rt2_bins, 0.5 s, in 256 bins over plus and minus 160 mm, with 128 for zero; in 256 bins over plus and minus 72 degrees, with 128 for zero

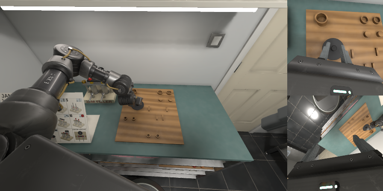R 267 -183 487, 11 16 -98, 20 96 18, 110. L 578 255 76, 64 5 -77, 6 -100 -1, 33. Base. Head 21 46. Camera 126 29 650, 64 25 -72, 36 -93 0

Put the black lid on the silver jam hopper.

0 128 128 128 128 128 128 0 128 128 126 128 128 128 179 128 128 128 128 128
